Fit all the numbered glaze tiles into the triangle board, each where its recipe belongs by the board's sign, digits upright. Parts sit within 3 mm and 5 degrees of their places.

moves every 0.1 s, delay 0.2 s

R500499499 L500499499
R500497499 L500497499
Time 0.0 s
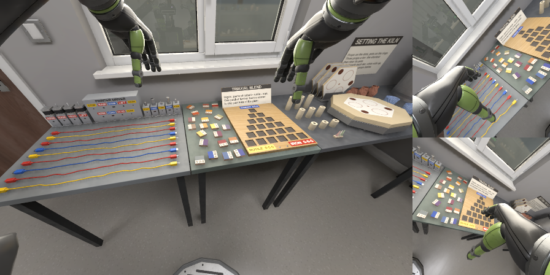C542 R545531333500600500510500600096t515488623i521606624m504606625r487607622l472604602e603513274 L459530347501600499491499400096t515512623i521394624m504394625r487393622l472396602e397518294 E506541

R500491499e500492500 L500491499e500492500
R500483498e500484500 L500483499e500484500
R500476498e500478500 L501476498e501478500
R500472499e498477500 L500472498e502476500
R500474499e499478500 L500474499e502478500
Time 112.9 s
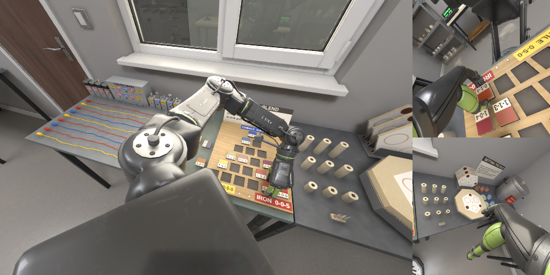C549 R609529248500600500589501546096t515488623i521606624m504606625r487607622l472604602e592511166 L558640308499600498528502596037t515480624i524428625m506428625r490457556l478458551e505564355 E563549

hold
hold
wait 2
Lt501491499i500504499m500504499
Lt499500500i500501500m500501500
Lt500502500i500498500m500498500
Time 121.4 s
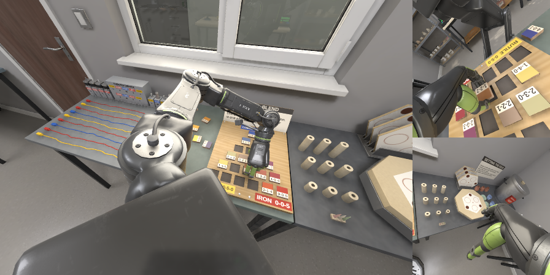C549 R609529248500600500589501546096t515488623i521606624m504606625r487607622l472604602e592511166 L542637327500600499530501595037t515480624i523428625m506428625r490458556l478458551e486560360 E563549

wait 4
L499502499500499501500
L498505500
L498507500
L499507500
L499506499
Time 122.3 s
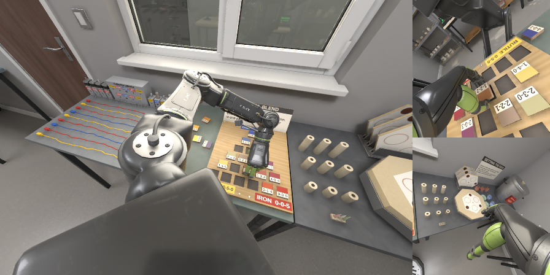C549 R609529248500600500589501546096t515488623i521606624m504606625r487607622l472604602e592511166 L542638327499600498529502596037t515480624i523428625m506428625r490458556l478458551e486561360 E563549

L499504499
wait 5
Lt500491499i500504499m500504499
Lt500501500i500501500m500501500
Lt500502500i500498500m500498500
Lt500504500i500496500m500496500
Li500496500
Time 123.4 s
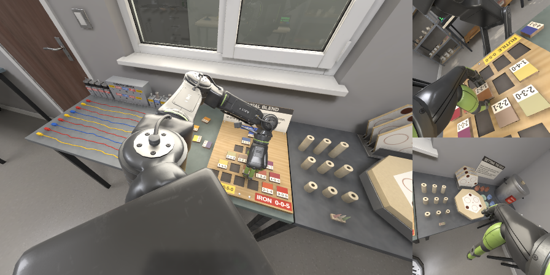C549 R609529248500600500589501546096t515488623i521606624m504606625r487607622l472604602e592511166 L542641327499600498529502596038t515481624i524428625m506428625r490458556l478458551e487562360 E563549

hold
Lm500499500
hold
L500496499t500501500
L500489500499500499500
L495483503i500499500m500499500r500501502l500501501
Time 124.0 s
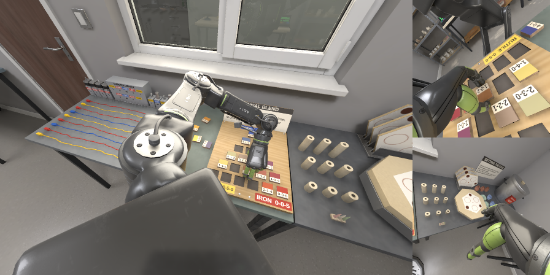C549 R609529248500600500589501546096t515488623i521606624m504606625r487607622l472604602e592511166 L542641327499600498529502596046t514484624i524423625m506423625r490458556l478458551e487562360 E563549

L487482509500499500500r500501506l501502505
L476485518t501500500r500501505l500501504
L465489529500499500500l501502503
L457493536r500500502l500501504
L452497540500499500500r500500502
